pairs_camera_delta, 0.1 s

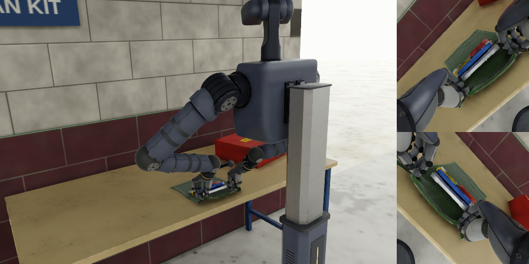R 180 279 1566, 3 96 27, -74 -16 65, 0, tips 17 45 122, 21 60 126, 4 57 125, -13 53 122, -28 55 109. L 33 292 1462, 4 96 26, 42 22 -88, 0, tips 17 -51 120, 24 -55 126, 5 -53 124, -13 -49 121, -28 -52 109. Base. Camera 697, -4 -97 -25

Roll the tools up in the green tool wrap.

R: position x=-3 y=-9 z=+1 rotation rx=-0.7 ry=-0.1 rz=-0.7 thumb thumb_x=+2 thumb_y=+21 thumb_z=-11 index index_x=-1 index_y=-18 index_z=-7 middle middle_x=+1 middle_y=-8 middle_z=-4 ring ring_x=+0 ring_y=+0 ring_z=+0 little little_x=+1 little_y=-1 little_z=+0 | L: position x=-2 y=-3 z=+2 thumb thumb_x=+1 thumb_y=-18 thumb_z=-10 index index_x=-4 index_y=+16 index_z=-7 middle middle_x=+0 middle_y=+6 middle_z=-3 ring ring_x=+0 ring_y=-1 ring_z=+0 little little_x=+0 little_y=+0 little_z=+0
